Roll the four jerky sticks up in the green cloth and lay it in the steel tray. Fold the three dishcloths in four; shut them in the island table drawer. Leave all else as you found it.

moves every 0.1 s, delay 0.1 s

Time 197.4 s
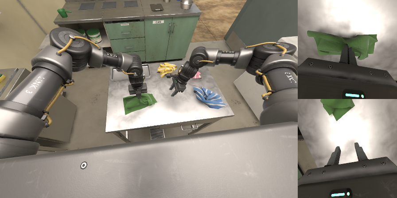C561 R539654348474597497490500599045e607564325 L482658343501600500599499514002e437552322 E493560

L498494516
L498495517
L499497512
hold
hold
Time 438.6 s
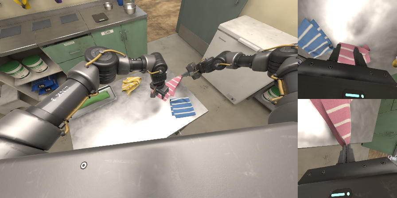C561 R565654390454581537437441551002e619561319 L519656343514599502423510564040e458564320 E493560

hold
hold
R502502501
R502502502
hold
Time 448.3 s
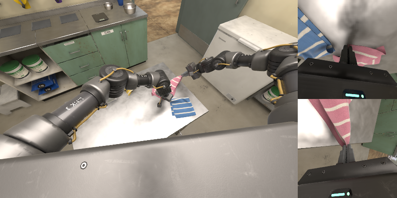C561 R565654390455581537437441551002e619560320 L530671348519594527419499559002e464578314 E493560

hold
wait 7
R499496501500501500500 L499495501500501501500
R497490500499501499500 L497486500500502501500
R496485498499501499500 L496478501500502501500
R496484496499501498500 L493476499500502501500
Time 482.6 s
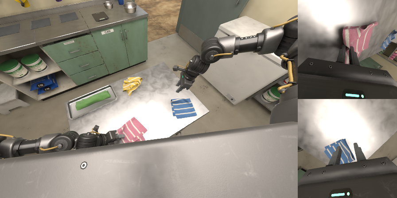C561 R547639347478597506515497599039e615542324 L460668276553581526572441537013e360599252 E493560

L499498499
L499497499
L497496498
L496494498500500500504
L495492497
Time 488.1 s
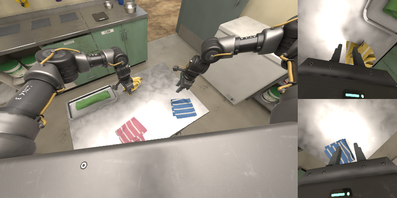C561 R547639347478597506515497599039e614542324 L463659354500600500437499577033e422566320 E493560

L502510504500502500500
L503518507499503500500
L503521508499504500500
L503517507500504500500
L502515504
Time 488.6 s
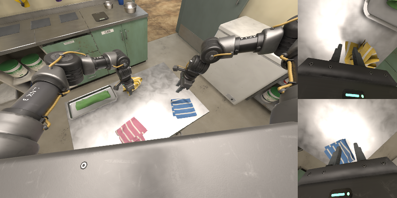C561 R547639347478597506515497599039e614542324 L464666357500600500441500580033e426570320 E493560

L501514502
L500512502500501500500
L501511502
L501509501
L501508500
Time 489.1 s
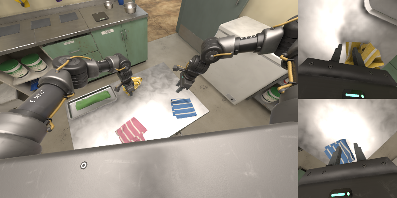C561 R547639347478597506515497599039e614542324 L464671357500600500442500581033e429573319 E493560

hold
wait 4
L501504500
hold
L501503500
L501503500499500500496
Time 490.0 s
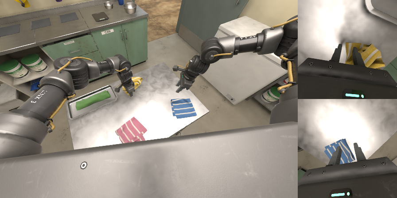C561 R547639347478597506515497599039e614542324 L464672358500600500442500581033e429574319 E493560

L501504500
L501504500499500499495
hold
hold
hold
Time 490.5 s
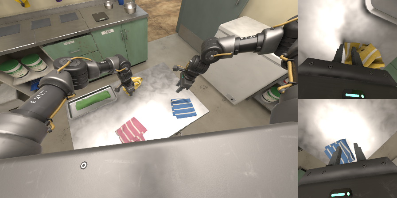C561 R547639347478597506515497599039e615542324 L464672358500600500442500581025e429574319 E493560

L502504499499500500495
hold
L502503499499500500497
hold
L501504499500500500497
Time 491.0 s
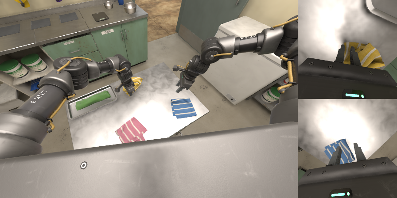C561 R547639347478597506515497599039e614542324 L464672357500600500442500581017e429574319 E493560

L501504499
hold
hold
L501503499499500500495
L501504499
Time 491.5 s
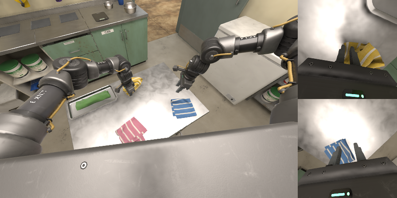C561 R547639347478597506515497599039e614542324 L464672357500600501442500581011e428574319 E493560

hold
hold
L501504499499500500497
hold
L501504499
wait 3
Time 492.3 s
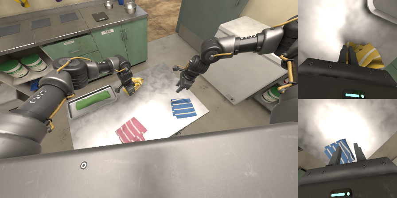C561 R547639347478597506515497599039e614542324 L464672357500600501442500581007e428574319 E493560

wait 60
L501503499
hold
L501503500
hold
L501501500
L501499499
L502496499
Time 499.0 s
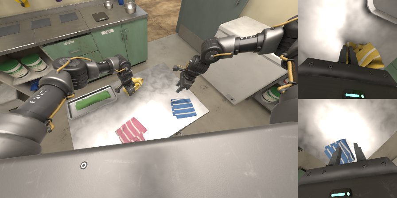C561 R547639347478597506515497599039e614542324 L464671357500600500442500581006e428574319 E493560

L502492499500500500495
L502488499
L502486499
L503485498
L503485498
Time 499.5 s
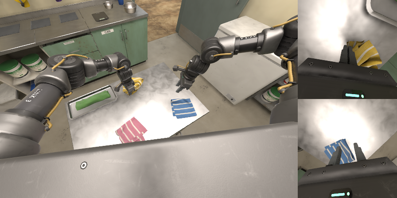C561 R547639347478597506515497599039e615542324 L465666356501600500442500581002e426570320 E493560

L503490499
hold
hold
hold
R503501501 L503490500501502501500
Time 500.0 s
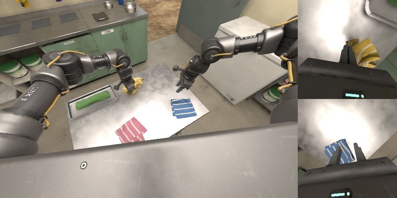C561 R547639347478597506515497599039e614542324 L466662355501600500442500581002e425568320 E493560

R505501501 L505479500503505502500
R507500500 L507472500505506502500
R507500500 L509473498505506502500e490477502
R507501500 L511473498505506501500e493472503
R507502501500501500500 L512474497505506501500e496472503
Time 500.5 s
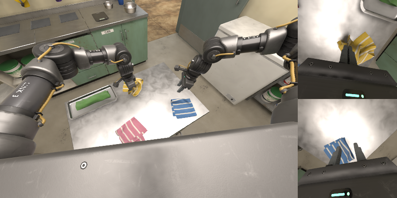C561 R549639347478597506515497599039e617542323 L469649355498600508450492586002e424558321 E493560

R508502500500502500500 L513474497505506501500e497471502
R509501500499503500500e498499500 L514473496505507500500e497471501
R509501500499503500500e500497500 L516473494505508500500e496475499
R509501500499503500500 L517473492505508500500e496479499
R509501499500503500500 L520474492505508500500e498479499
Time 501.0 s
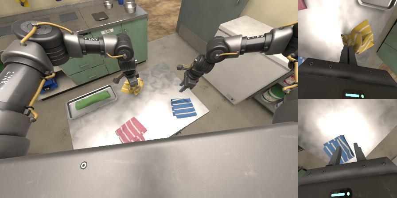C561 R553638347478597506520498598039e619541321 L476635352500598517461484591002e425544322 E493560

R510501499499503500500 L521475493505508500500e503475499
R509500500499503500500 L522476492505508500500e505470498
R509502500499503500500 L522478491505508500500
R508502499500503501500 L521480491504508499500
R507501499500503501500 L521482491503507498500
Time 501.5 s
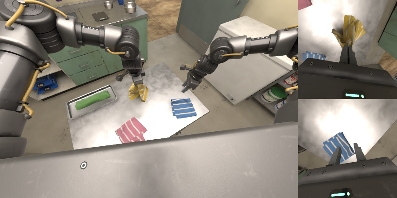C561 R557639346478597506525499597039e622541319 L486623347503597526473476593002e431533322 E493560

R506502500499503500500 L521483491503507498500
R506502500499503500500 L522484491503507498500
R506503500499503500500 L523485491503507498500
R506503500499503500500 L524486491503507498500
R505504500499503500500 L524487490503507498500
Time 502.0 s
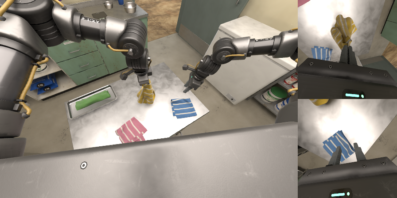C561 R560639346479598506530501595039e624542317 L497614342510595530484472595002e435528321 E493560

R505504500 L522490490503506499500
R504503500500502501500 L515494493502504499500
hold
R501501500500500500500
hold
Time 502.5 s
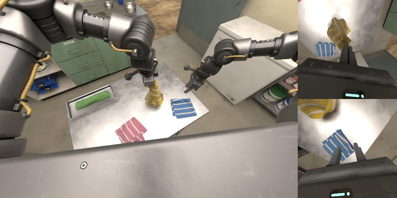C561 R560640346478597506533501595039e625542317 L502611339513594532489469594002e438526321 E493560

hold
hold
R500502502
R500502503 L500502503
hold
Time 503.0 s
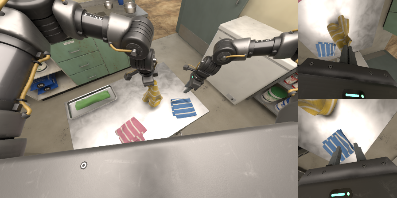C561 R560640346479597506532501595039e624542317 L502611339514594532489469594002e438526320 E493560

R501501501
hold
hold
hold
hold
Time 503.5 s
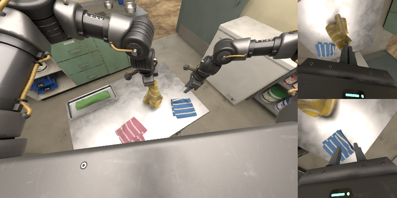C561 R560640346478597506532501595039e625542317 L502611339513594532489469595002e438526321 E493560

hold
hold
R500501501
hold
hold
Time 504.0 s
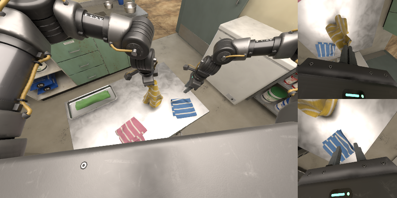C561 R560640346479597506532501595039e625542317 L502611339514594532489469595002e438526320 E493560

hold
hold
R502502500
hold
hold
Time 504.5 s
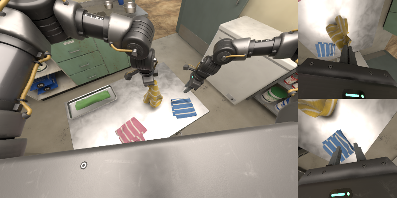C561 R560640346478597506532501595039e625542317 L502611339514594532489469595002e438526320 E493560

hold
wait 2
R501501501
R500500501500499503500 L501497500
R497499500501497508500 L499491499501501500500
R496499499502495512500 L497485499502501500500
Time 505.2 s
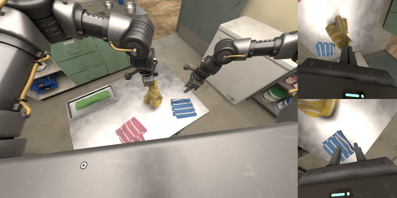C561 R560639346474596506531502595039e627543315 L502610339514594532489469594002e438525320 E493560

R495498498502493513500 L497483498502501499500e485484496
R495498499502493514500 L496483498502500499500
R495498499501493514500 L496483498502500500500
R495498499501494514500 L496483499502501500500
R494497499502494514500 L496483499502501499500e484485494
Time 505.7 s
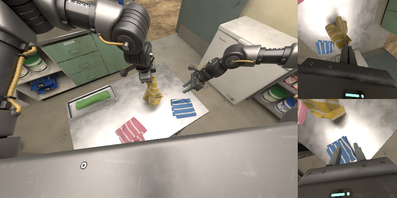C561 R556638345452587505518505598039e634548308 L499601338515592536489465593002e434518318 E493560

R494497499502494514500 L495483500e486478491
R495497499502493514500 L495483499502500499500e489475489
R495497499501493513500 L495483499e489478490
R495498499501494513500 L495484500502501500500e488485492
R494497500501494514500 L495484501502501500500e489487493
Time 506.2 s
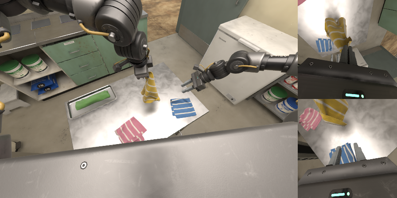C561 R552636345432574501506505600039e637552304 L495591338517591539489462592002e428507315 E493560

R494498500501494514500 L495485500502501499500
R495497500502493514500 L495483500502500499500
R494497499502493513500 L494483500502501499500
R494496499502494514500 L494483501502501499500
R495496499501494514500 L495484500502500499500
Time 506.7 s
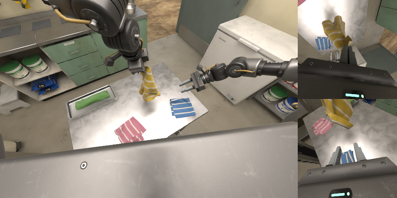C561 R548633344417555494493501600039e636558303 L492582337519589542490459591002e422502312 E493560

R498498499501495511500 L497487500
R500499500501497506500 L499493500501500500500
hold
L503501501
hold
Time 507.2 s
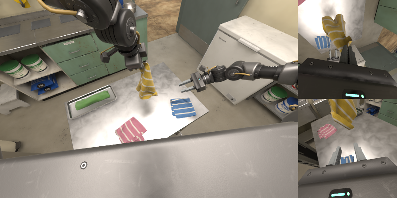C561 R549632343412547490489499599039e638560302 L492579336519588544490458590002e422499309 E493560

hold
hold
R502502500 L503501501
R503502500 L504500500
L504500500
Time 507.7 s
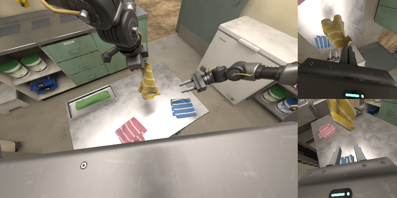C561 R550632342412547490489499599039e639560301 L493578335519588544489458590002e424499309 E493560

R502502501
hold
hold
hold
hold
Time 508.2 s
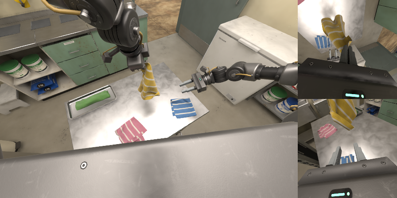C561 R549633342412547490489499599039e638560302 L493578335519588544490458590002e424499309 E493560

hold
hold
hold
hold
hold
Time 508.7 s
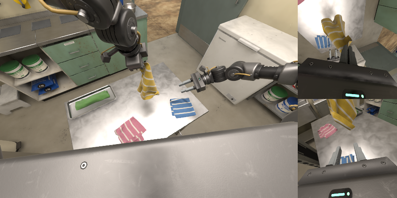C561 R548633343412547490489499599039e636560303 L491578336519588544490458590002e420499310 E493560

hold
hold
hold
hold
L503501501
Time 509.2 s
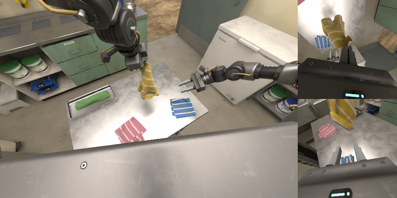C561 R548632343412547490489499599039e637560302 L492578336519588543490458590002e422499310 E493560

hold
hold
hold
hold
hold
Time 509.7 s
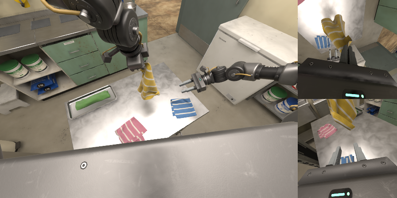C561 R550632342412547490489499599039e639560301 L493578336519588544489458590002e424499309 E493560

hold
hold
hold
hold
hold
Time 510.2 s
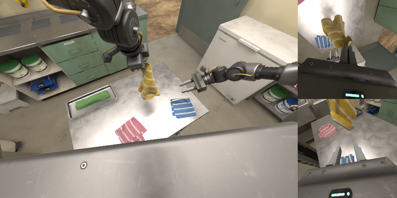C561 R549632342412547490489499599039e638560302 L493578336519588544490458590002e424499309 E493560

hold
R504503503500500497500 L507512502499500500500
R509505504500500494500 L513523503497500500500
R511506504500500492500 L515529504497500500500
R511506504500500491500e500486503 L513528504497500499500
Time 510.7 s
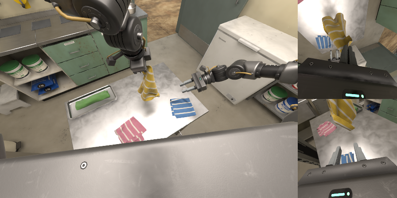C561 R551633344416553491489500599039e636558303 L495585337519589541490460591002e425504313 E493560

R509506503501499491500e499486504 L510526503497501499500
R506506503501499491500e499490502 L506525502497500499500
R504507502500500491500e499494503 L503525501497500499500
R504506502500500491500e499494503 L502525500497500500500
R503507503501499491500e497493504 L499523502498501501500
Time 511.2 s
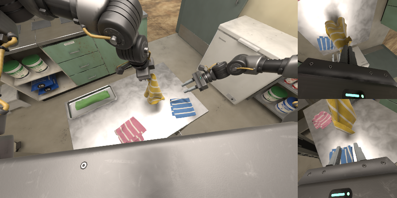C561 R554636344425565491488501599039e635553305 L499598337520591536489465593002e429514318 E493560

R502507503502499492500e496491505 L495522504499502503500
R501507502502499492500e496493506 L490521507500502503500
R500507502502499491500 L485520508500502503500
R499508502502499491500 L481520511500502504500
R498508503502499492500 L478520512499502504500e488507501
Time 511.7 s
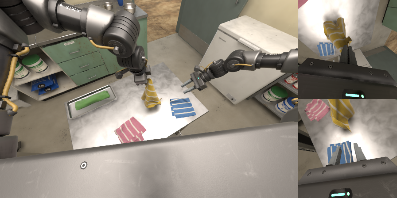C561 R554639345436576492487499599039e632551309 L492608340516592535494466594002e425521320 E493560

R497508503501499492500 L476521513499502504500
R497507503501499491500 L477522513500502503500
R496507502502499492500 L477523514500502503500
R496506502503498493500 L478524515500502503500
R495506501502498493500 L477527516500502504500
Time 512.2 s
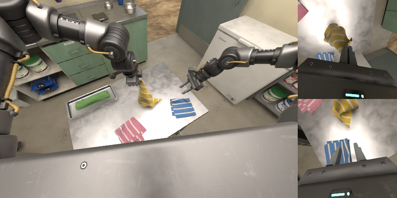C561 R553642345447585493484498599039e628549313 L481619346512593534499466594002e419528320 E493560

R494506501502498493500 L477528516501502504500
R494506501502498493500 L477528516500501504500
R494506500502497493500 L478527517500501504500
R493506500502497493500 L479526516500502504500e482517498
R491506500502498493503 L479526515501502504500e482514497
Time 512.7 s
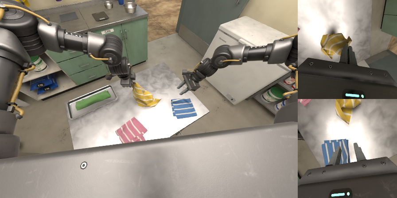C561 R550644345459591494480497598039e623547318 L470632353507594533504466594002e416537320 E493560

R488506501502498493500 L478524514501502503500
R486506500502498494500 L478523513500502502500
R485506500501497494500 L478522512500502501500
R485505500501497494500 L480522511500502501500
R485505500501498494500 L483520511501502501500
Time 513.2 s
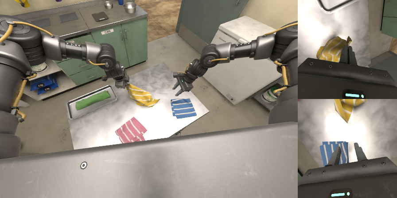C561 R543647345470595495475497597042e613547326 L459644360505594533508466594002e409545319 E493560

R486506500502498494503e468495516 L485519510500502501500
R486507499502498494500 L486518510500502501500
R486505500501498495500 L487516508500502501500
R491503500501499497500 L492510505501502501500
L497504502
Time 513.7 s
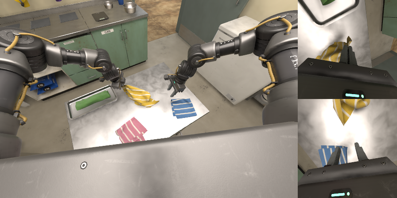C561 R536649345478598497472497596045e601545331 L452652364505594534512466593002e406550318 E493560

hold
hold
R501501500
hold
L500501500
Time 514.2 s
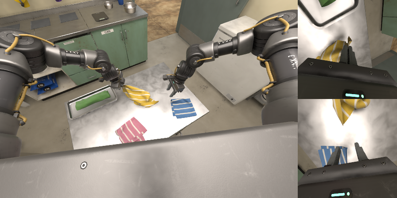C561 R535649345479598497472496596045e600545331 L451652364505594534512466593002e405550318 E493560

hold
hold
hold
hold
hold
hold
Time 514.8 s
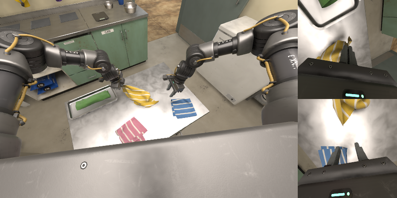C561 R535649345479598497472496596045e601546331 L452652364505594534512466593002e406550318 E493560

hold
hold
R492504500500500499500
R484508499500499498500
R479509498500499497500 L500501500
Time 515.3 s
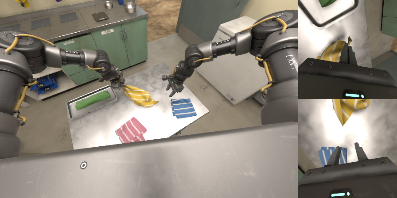C561 R532650344480598497471497596045e596547333 L451652364505594534512466593002e405550318 E493560

R478509498
R478508499500500498500
R480508499500500498500
R480508498501500498500
R480509498501500498500
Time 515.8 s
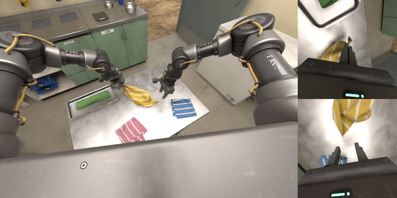C561 R521654344484599498471498596045e584550336 L451652364505594534512466593002e406550318 E493560

R479509498501500498500e465504505
R480508499500500498500e465502504
R487505499e477502502
Re488502501
hold
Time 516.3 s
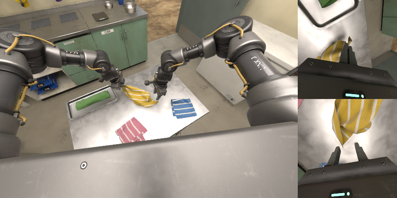C561 R513657343487599498471498596045e574552337 L452653364505594534512466593002e406551318 E493560

hold
hold
hold
hold
R499500500
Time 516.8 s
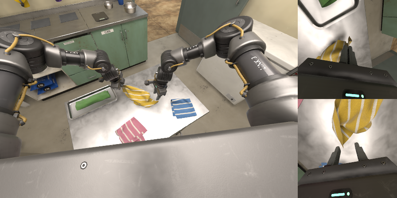C561 R513656343486599498471498596045e574552337 L451652364505594534512466593002e405551318 E493560

hold
hold
hold
R502501500
hold
R504499500 L502504500498500501500
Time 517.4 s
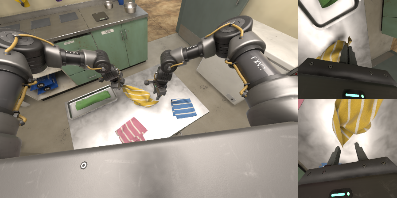C561 R513656343487599498471498596045e574552337 L451652364505594534512466593002e406551318 E493560

R507496500500501501500 L503510499497502501500
R510493500500501502500 L504514498496503501500
R512493501 L504516498495503501500e504506501
R512493501500500502500 L505515498495503501500
R512493501500500502500 L507514497495503501500
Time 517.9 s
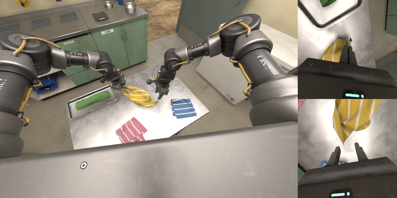C561 R517653343485599498472498596045e580549337 L453658363505596528516472595002e410553319 E493560

R513493501500501502500 L508514497495504501500
R513494501500502502500 L510514496495505501500e505514500
R513495501499503502500 L512513494495506501500e505517500
R513495501499503502500 L515513492495507502500e506514499
R514495501499503502500 L518512491495507502500e510510500
